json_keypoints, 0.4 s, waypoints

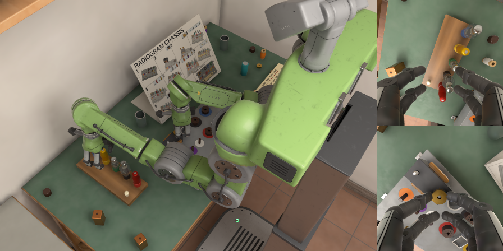R 421 -10 124, 0 0 -100, 73 -68 0, 20, tips 18 -18 146, 18 17 146, -18 10 143, -18 -9 143. L 551 281 184, 0 0 -100, 33 -94 0, 50, tips 18 33 147, 18 -33 147, -18 -33 147, -18 33 147. Base. Camera -115 659 1341, 35 -47 -81, -79 -61 1
{"right": {"points": [421.1, -10.0, 244.2, 406.4, 3.4, 124.3, 435.4, -23.6, 124.2], "thumb": [18.4, -18.4, 146.2], "index": [18.4, 17.2, 146.2], "middle": [-18.4, 9.9, 143.3], "ring": [-18.4, -8.8, 142.9]}, "left": {"points": [551.5, 282.0, 304.3, 562.9, 248.4, 184.5, 539.7, 314.4, 184.2], "thumb": [18.4, 33.1, 146.8], "index": [18.4, -32.8, 146.7], "middle": [-18.4, -32.8, 146.7], "ring": [-18.4, 32.8, 146.7]}, "base": [0.0, 0.0, 0.000]}

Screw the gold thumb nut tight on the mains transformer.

{"right": {"points": [417.4, -6.1, 244.4, 412.0, 4.4, 124.4, 423.7, -15.8, 124.4], "thumb": [18.4, -2.3, 139.8], "index": [18.4, -5.1, 136.0], "middle": [-18.4, -2.1, 137.3], "ring": [-18.4, 3.5, 137.7]}, "left": {"points": [551.3, 282.2, 304.5, 562.8, 248.4, 184.6, 539.5, 314.9, 184.3], "thumb": [18.4, 33.6, 146.5], "index": [18.4, -33.0, 147.0], "middle": [-18.4, -33.0, 147.0], "ring": [-18.4, 33.0, 147.0]}}
